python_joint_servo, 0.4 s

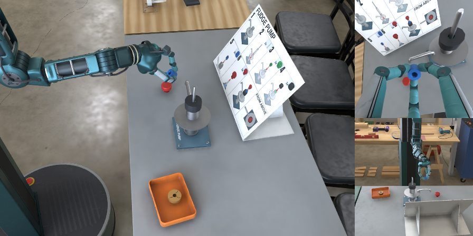R joints 15 -3 103 54 -33 106, 557 -68 988, 68 -9 -73, -69 -41 -59, 20, tips 0 -18 151, 16 9 152, -16 9 152. Torso joints 811. Base. Camera 231 -889 1817, 25 59 -77, 93 -37 2
arm.servo_j([0.270, -0.051, 1.797, 0.936, -0.584, 1.846])
arm.gripper.move(0.020)
arm.move_thumb(0.000, -0.018, 0.151)
arm.move_index(0.016, 0.009, 0.152)
arm.move_middle(-0.016, 0.009, 0.152)
torso.move(0.811)
base.move(0.000, 0.000, 0.000)

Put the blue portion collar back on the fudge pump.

arm.servo_j([0.361, 0.285, 1.819, 0.438, -1.169, 2.486])
arm.move_thumb(0.000, 0.009, 0.134)
arm.move_index(-0.020, -0.012, 0.122)
arm.move_middle(0.020, -0.012, 0.122)
